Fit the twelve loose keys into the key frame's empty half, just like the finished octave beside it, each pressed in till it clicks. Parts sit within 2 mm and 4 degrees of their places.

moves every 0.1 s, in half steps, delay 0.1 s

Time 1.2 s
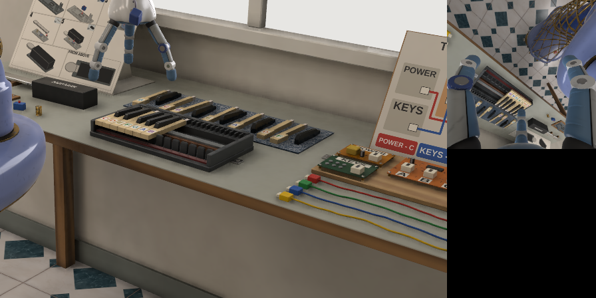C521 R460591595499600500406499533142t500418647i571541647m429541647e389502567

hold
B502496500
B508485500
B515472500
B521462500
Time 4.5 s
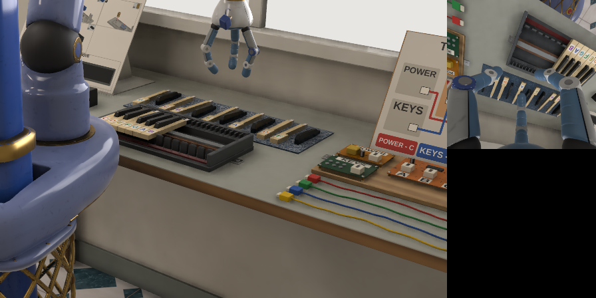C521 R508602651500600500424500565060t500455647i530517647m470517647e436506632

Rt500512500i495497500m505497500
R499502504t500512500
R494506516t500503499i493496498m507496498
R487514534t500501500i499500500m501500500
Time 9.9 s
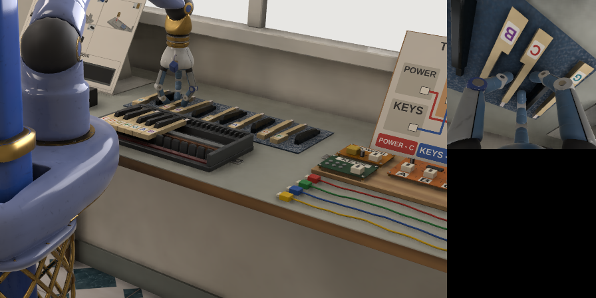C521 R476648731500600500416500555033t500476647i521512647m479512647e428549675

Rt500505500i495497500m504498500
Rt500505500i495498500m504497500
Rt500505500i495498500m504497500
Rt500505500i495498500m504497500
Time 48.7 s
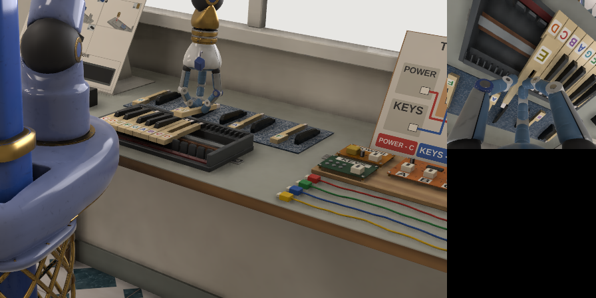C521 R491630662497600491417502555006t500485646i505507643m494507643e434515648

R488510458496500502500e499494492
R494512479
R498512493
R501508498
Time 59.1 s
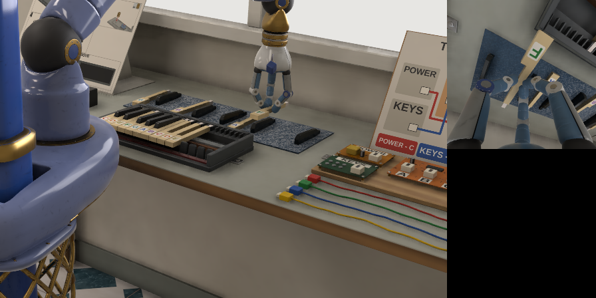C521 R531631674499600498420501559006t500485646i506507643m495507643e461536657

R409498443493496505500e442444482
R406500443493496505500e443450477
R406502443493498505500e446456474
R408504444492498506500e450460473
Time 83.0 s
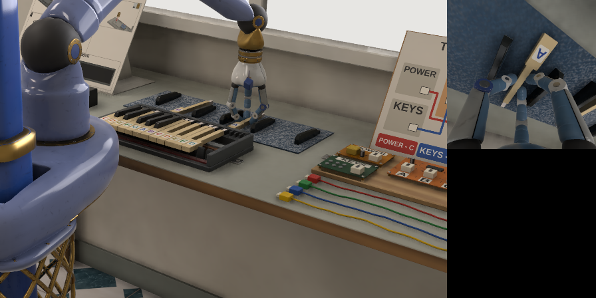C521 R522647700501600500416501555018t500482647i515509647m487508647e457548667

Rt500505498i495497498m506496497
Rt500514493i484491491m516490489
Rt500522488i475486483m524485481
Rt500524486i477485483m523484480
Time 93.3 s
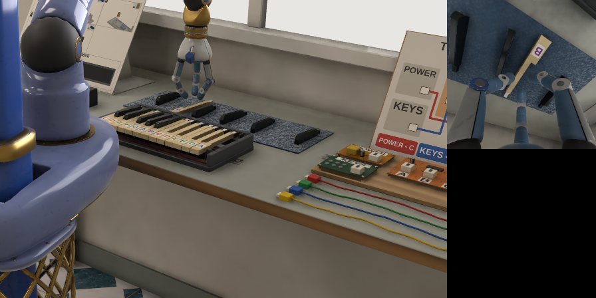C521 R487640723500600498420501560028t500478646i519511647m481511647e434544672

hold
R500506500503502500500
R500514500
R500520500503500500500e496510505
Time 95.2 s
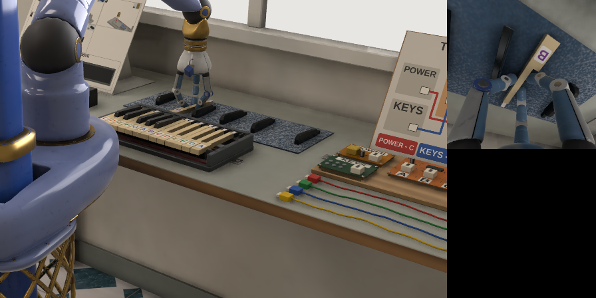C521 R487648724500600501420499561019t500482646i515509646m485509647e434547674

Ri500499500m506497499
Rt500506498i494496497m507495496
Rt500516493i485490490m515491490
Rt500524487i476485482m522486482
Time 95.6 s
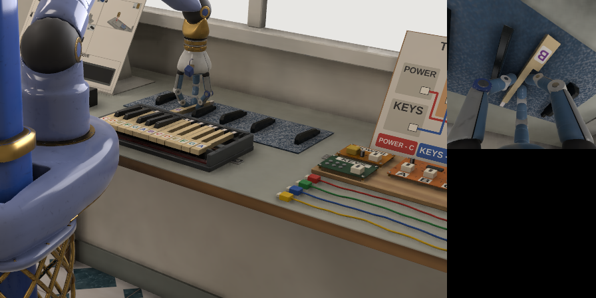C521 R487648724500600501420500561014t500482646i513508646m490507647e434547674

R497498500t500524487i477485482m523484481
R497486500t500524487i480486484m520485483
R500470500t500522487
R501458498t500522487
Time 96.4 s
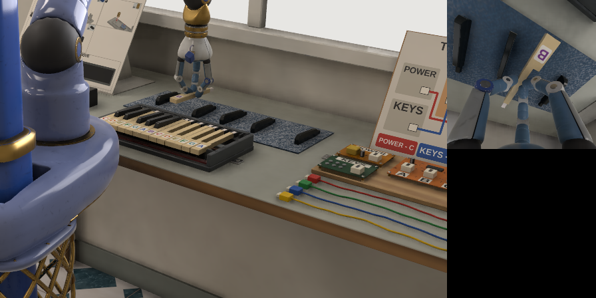C521 R487637721500600501421499561006t500485646i506507643m495507643e433541670

R523464409494498500500e496448465
R525478400494498500500e502454467
R525492397492498501500
R525498397492498501500
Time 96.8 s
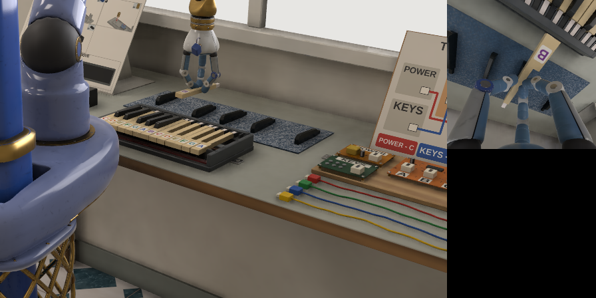C521 R492630703500600498420501560006t500485646i506507643m495507643e432530663

R526500396494498500500
R526500396493498499500
R525500397492498501500e512480476
R527500399492498501500e514484478
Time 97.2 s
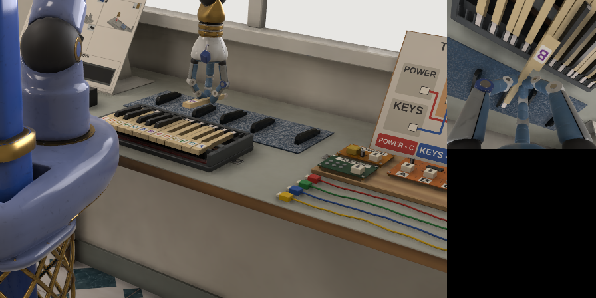C521 R497630680500600494419503558006t500485646i506507643m495507643e435522656

R527500399493498499500e518484476
R525500397494498500500e521484476
R525502397493498502500
R525506400492498501500
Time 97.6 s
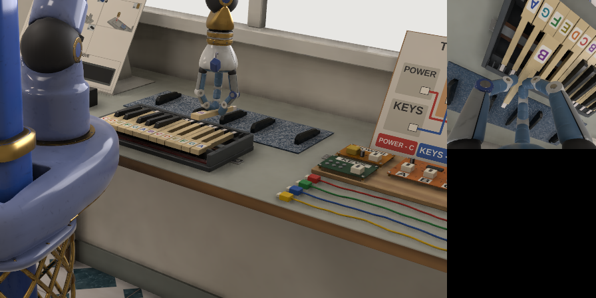C521 R502630661499600490418505557006t500485646i506507643m495507643e439518650

R520508419
R513508445496500499500
R506508471
R504512490
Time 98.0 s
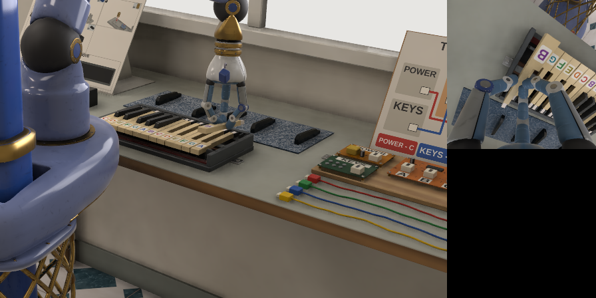C521 R506631640499599486417506556006t500485646i506507643m495507643e444516646

R501512498
hold
R500502500
hold
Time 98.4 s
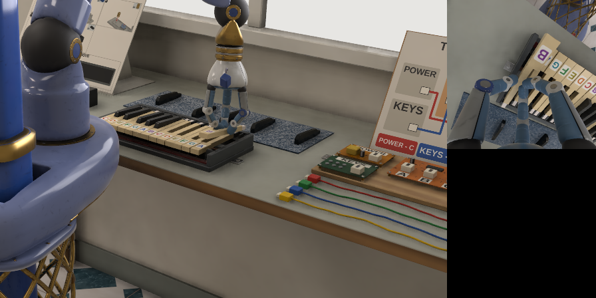C521 R506633639499599486417507556006t500485646i506507643m495507643e446517646

hold
hold
R502504501503500500500
R503506503504502498500
R502510501504502498500
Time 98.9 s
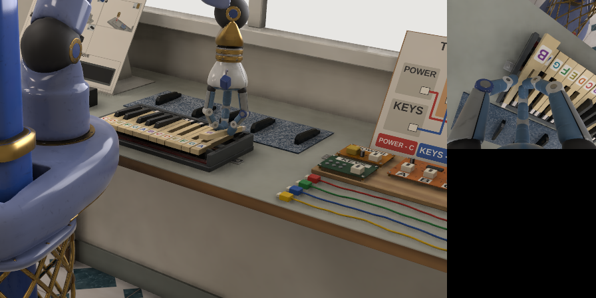C521 R507634639499599487417507556006t500485646i506507643m495507643e446517646

R500512500
R500512500
R502510501
R502510501
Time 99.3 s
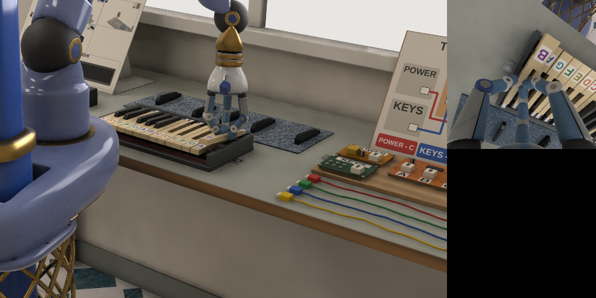C521 R507637639499599488418506557006t500485646i506507643m495507643e448518646

R502508501499500502500
R500506500
R500504500
R500504500
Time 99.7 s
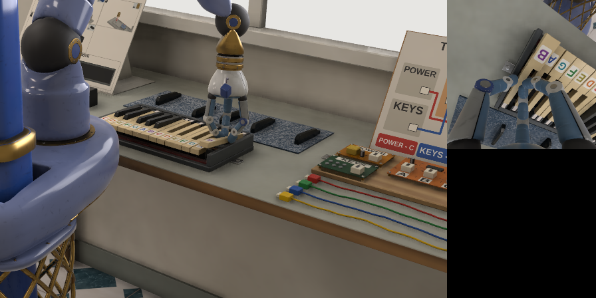C521 R507638640499599487418506557006t500485646i506507643m495507643e449519647

hold
hold
Rt500517491i485489489m515488488
R500502500t500506498i495496497m506496497
Rt500499500i501500500m499500500
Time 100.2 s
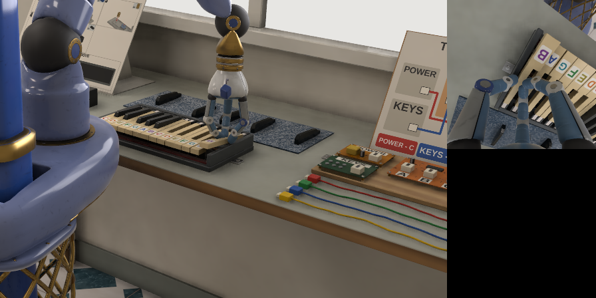C521 R507639640499599487418506557006t500485646i506507643m495507643e449520648

Ri501500500m499500500
R500502500t500498500i501500500m499500500
Rt500497500i502500500m498500500
R499498502t500495500i504501499m496501499
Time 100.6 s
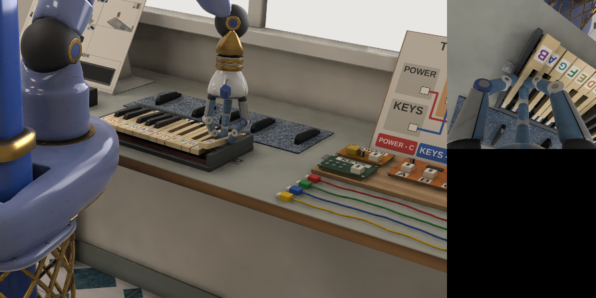C521 R507639640499599487418506556010t500483646i508509644m493509644e449520648

R500494500t500495500e495500503
R500486497502500501500i503502500m497501500e493496499
R502480494t500500501i505501502m494502502
R506480487502500504500i506501503m493501503
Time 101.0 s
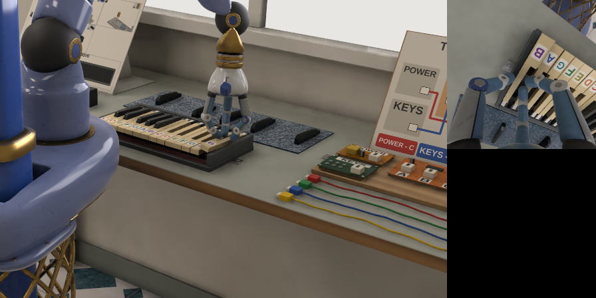C521 R507637640499599488418506557018t500478646i511510643m490510643e448519648

R508486478503500508500t500500501i506501503m493501503
R510494477
R507500480502498504500
R503506490
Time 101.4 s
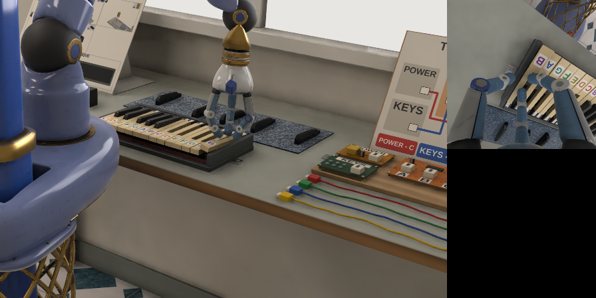C521 R508634635495599490417501556026t500479647i517511646m483511647e450518644

R501512498i501500500m499500500
R499514502
R498514499
R498516499m498501501
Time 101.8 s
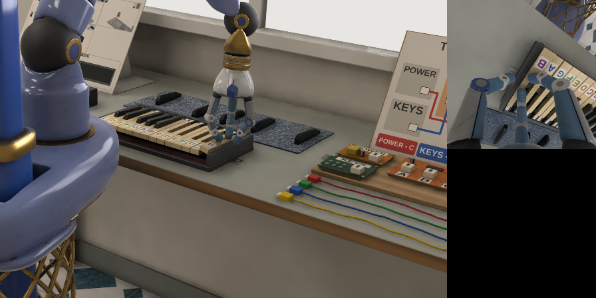C521 R509636635494599490417500556026t500478647i518511646m483510645e453519644

R497520500m497501502
R497522500
R497522497m495502504
R498518496m494502504
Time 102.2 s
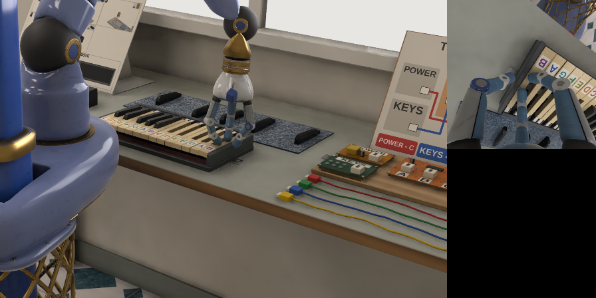C521 R508638635494599491417500556025t500478647i519511646m485510644e454519645

Rm493503505
Ri500501501m492503505
Rm491503506
Rm490504506
hold
R500514497m489504507
R498494496m488505507
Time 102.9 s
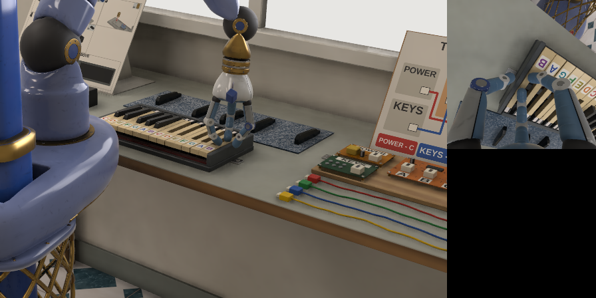C521 R508638635494599491417500556025t500478647i519510646m485510644e454519644

R498472499i500501501m487505507
R494470513
R487476531m501499499e472494508
R477482557500500500500m507497497e464496517
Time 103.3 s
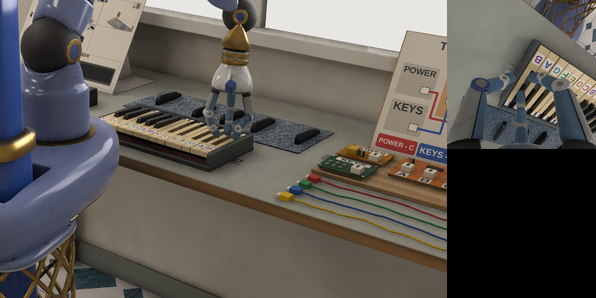C521 R507634637494599490417500556034t500478647i519511647m473514651e451517643

R466484582503500500500i500499499m508497496e459496517
R460490595e459500520
R459494599503498500500e461506524
R461498601504498498500
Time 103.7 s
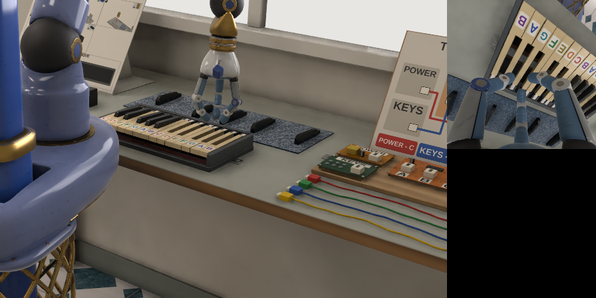C521 R500631655495599491417501556028t500478647i519511646m481511647e442517647

R459500599
R458500598503500500500
R460500598504498498500
R460500598e470524529
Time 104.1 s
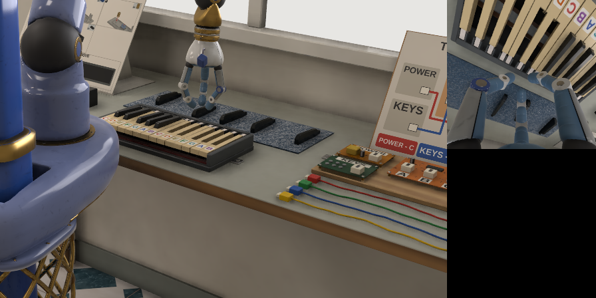C521 R492630677496600493417501555027t500478647i519510646m481511647e435519653

R459500599504500498500e471528531
R459500599504498498500e477528530
R460500598e480530530
R459502597506500500500e481532531
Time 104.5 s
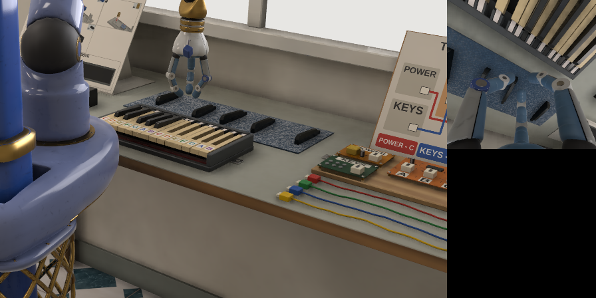C521 R483630699498600494416501554027t500478647i519510646m481511647e429525660

R459502597506500500500
R460500598504498498500
R462504599504498498500
R462514596
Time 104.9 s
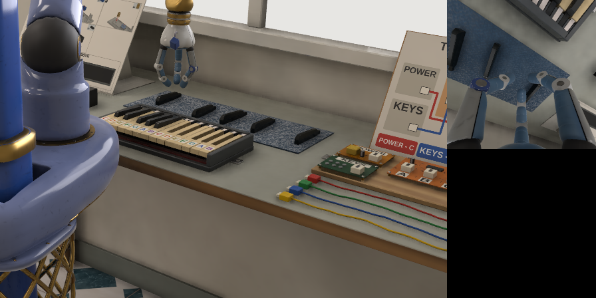C521 R475631721499600496415501553027t500478647i519510646m481511647e425534667

R464522588504500498500
R475526566
R486524541
R496522517504498501500
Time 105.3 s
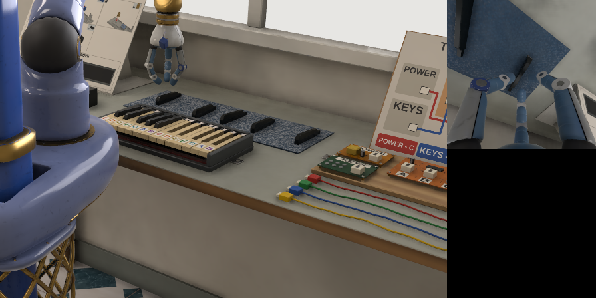C521 R468636737500600497415502553027t500478647i519510646m481511647e425546674

R499522504
R500514500
R503508500e495508503
hold
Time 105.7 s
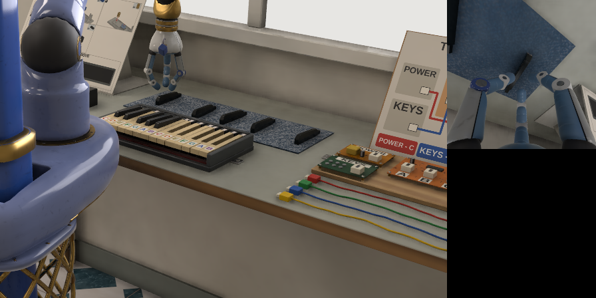C521 R467639739500600499415500553027t500478647i519510646m481511647e426549675

R500502500
hold
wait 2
R502504501
R503508500501500498500
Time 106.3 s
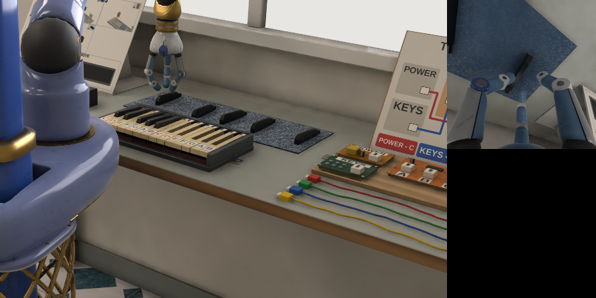C521 R468640739500600499415500553027t500478647i519510646m481511647e425550676

R503514500
R502516501
R502518501
R500516500
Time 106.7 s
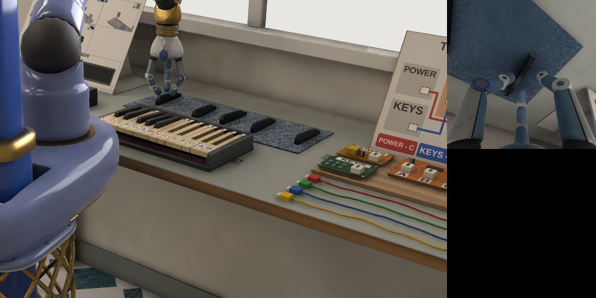C521 R468643739500600499415501553027t500478647i519510646m481511647e425551676

R500512500
R500508500
hold
hold
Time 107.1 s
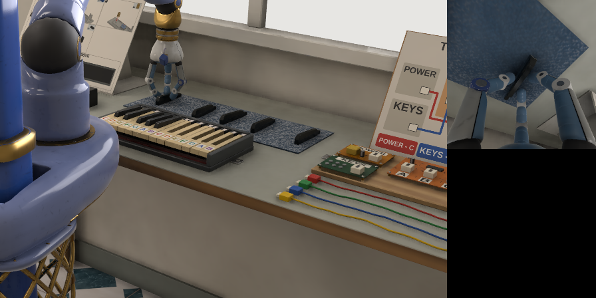C521 R468646739500600499415501553027t500478647i519510646m481511647e426552677

hold
Rt500506500i496498500m504497500
hold
Rt500506500m504497500
Rt500506500i496498500m505498500
Rt500501499i496498500m505497499
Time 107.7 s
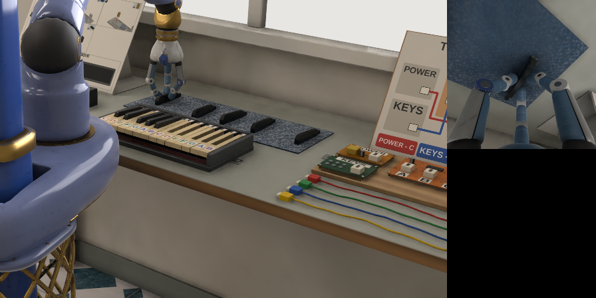C521 R468646739500600499415501553019t500483647i516509646m484509647e426552677

Ri496497500m505497499
Ri495497500m505496500
Ri495496500m500499500
Ri495496499
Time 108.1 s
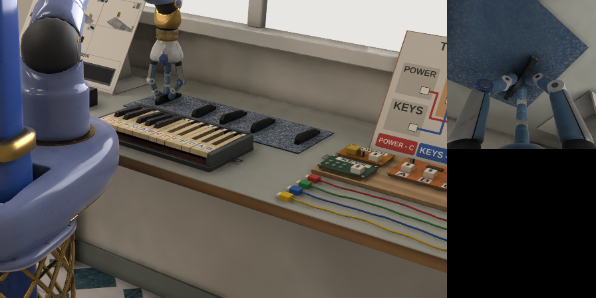C521 R468646739500600499415501553015t500483647i512508647m488507647e426552677

Ri494496499
Ri494496499
Ri494495499
Rt500510496i488492492m512493494
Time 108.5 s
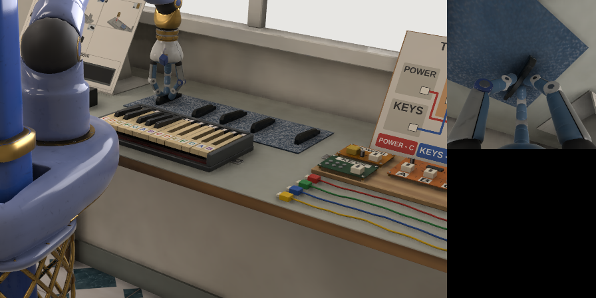C521 R468646739500600499415501553013t500482647i509506648m487507647e426552677

Rt500519491i479486483m522487486
Rt500525486i473482475m527484479
Ri477483478
R500494500t500525486i475483477m524485480
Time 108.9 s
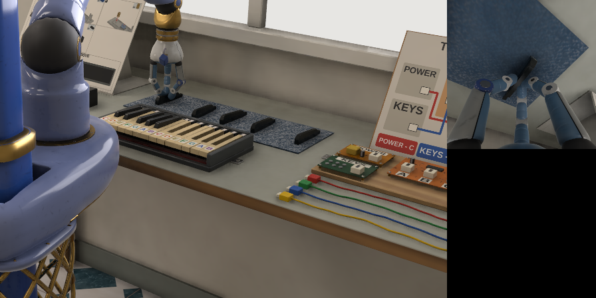C521 R468646739500600499415501553005t500484647i504505646m493505645e426552677

R500486500t500524486
R500474500
R500460500
R502454491
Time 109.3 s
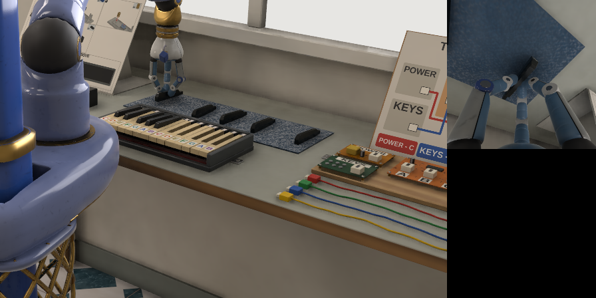C521 R468643739500600500415501553005t500485646i503506646m493505645e426551676

R504458477
R508458454499502502500
R514458422497502503500e486436464
R518466402495502503500e486434459
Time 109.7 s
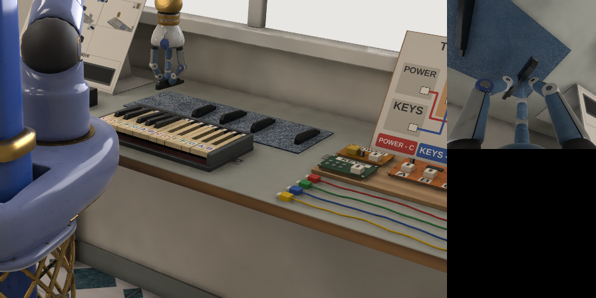C521 R469633734500600500415500553005t500485646i503506646m493505645e424542672

R519480395e493438457
R520492391495502503500e498446459
R520498391493502505500
R520500391493502502500
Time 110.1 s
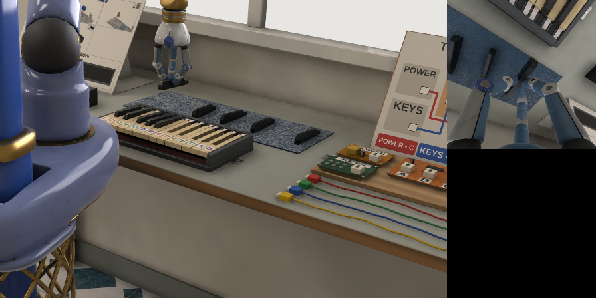C521 R473628711498600498416499554005t500485646i503506646m493505645e422528662

R520500391493500502500
R520500391493500502500
R523500391493502502500e510470467
R522502392493502502500e512476468
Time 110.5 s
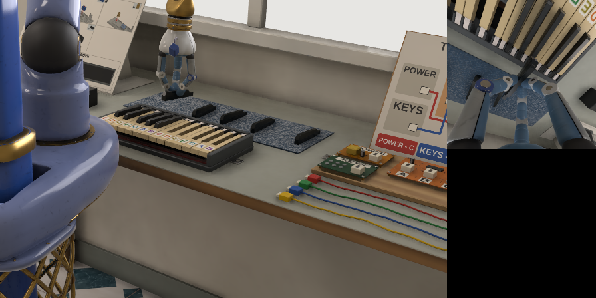C521 R477628688496600494416499555005t500485646i503506646m493505645e425518653

R519504395493502502500e516478469
R518504412495502503500e515484476
R513502440
R506506468
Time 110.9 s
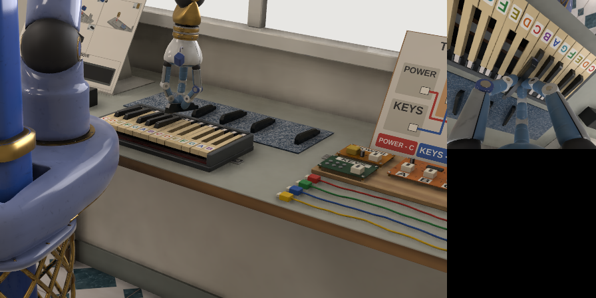C521 R480629666493599492417499556005t500485646i503506646m493505645e428513646

R503510487
R501510498496500499500
R500508500
hold
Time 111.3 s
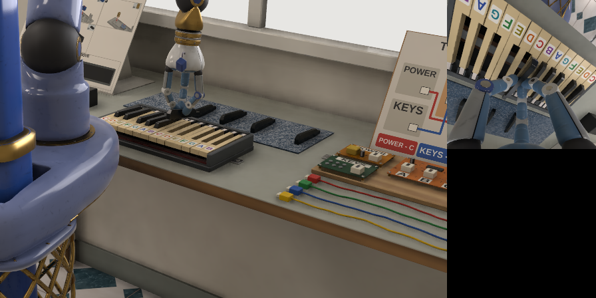C521 R481631661493599490417500556005t500485646i503506646m493505645e429513646

hold
hold
hold
R500506500502494501500
R500512500503486503500
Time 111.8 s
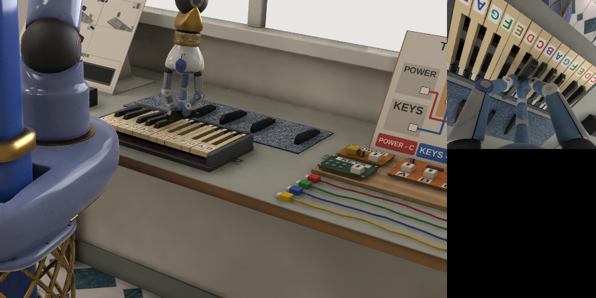C521 R481631661493599489417501556005t500485646i503506646m493505645e429514646

R501518498503488503500
R500520497502494501500
R500516500
R499512502500498500500
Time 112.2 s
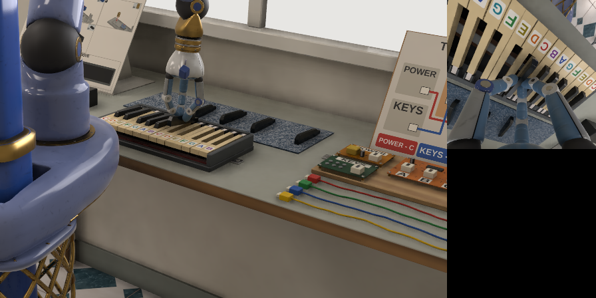C521 R481635661493599490413498550005t500485646i503506646m493505645e432515647

R500510500
R502510501501500498500
R502510501504500498500
R500512500505500497500
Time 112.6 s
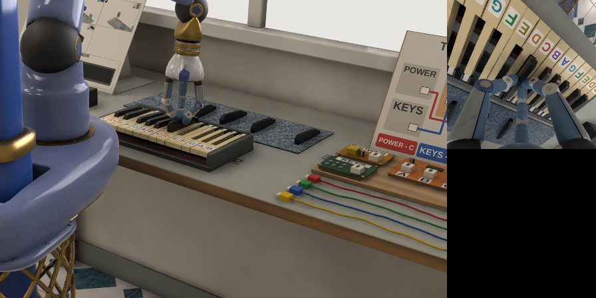C521 R481636661493599491413498549005t500485646i503506646m493506644e432515648

R500512500505500497500
R500512500503500497500
hold
hold
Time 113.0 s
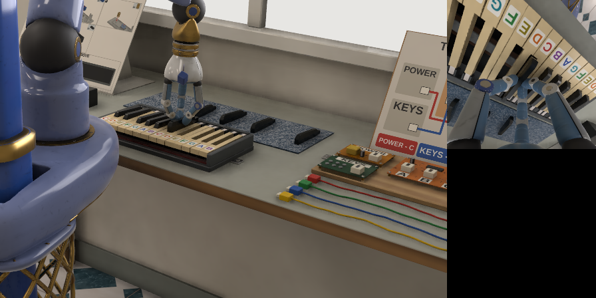C521 R481636661496600495413499549005t500485646i503506646m493506644e432514646

R502508501t500518490i481486484m518488486
R502504501t500506497i493495495m507496496
R502502501t500499500i501500500m499500500
Rt500499500i501500500
Rt500499500i501501500m499501500
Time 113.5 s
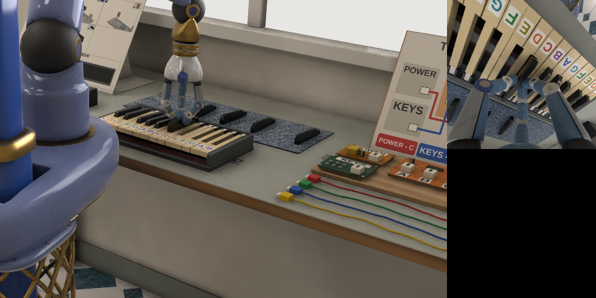C521 R481636661496600494413499549007t500483646i504507646m493506645e432513645

Rt500499500i501501500m499501500
R499498502t500495499i506503499m495503500
R500494500t500494499i511504500m493503501
R500486500500502500500t500495500i511503501
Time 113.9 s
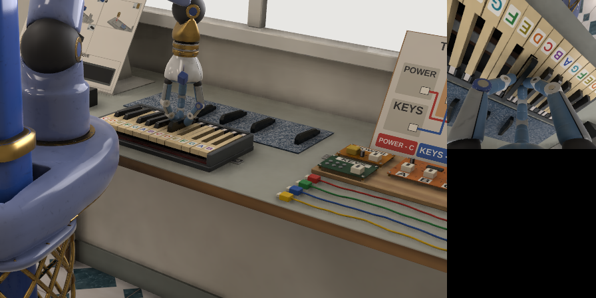C521 R481637661496600494413499549013t500480646i507508646m490508645e432514645

R503482500500504500500t500500501i507501501m495501501
R513484498498508499500t500503501i503500501
R521490497498510499500
R523496498498508499500i501500500
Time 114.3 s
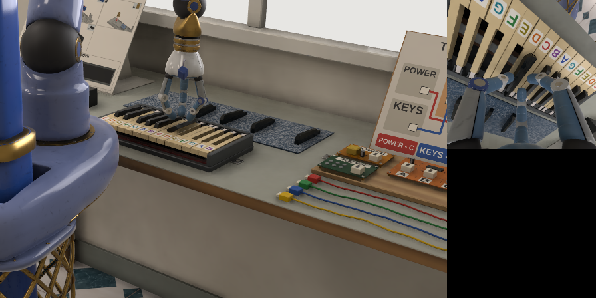C521 R482633661496600494414500552025t500477647i517511646m484510646e431512644

R518502497498506499500e501510514
R508508499
R502512501
R500514500
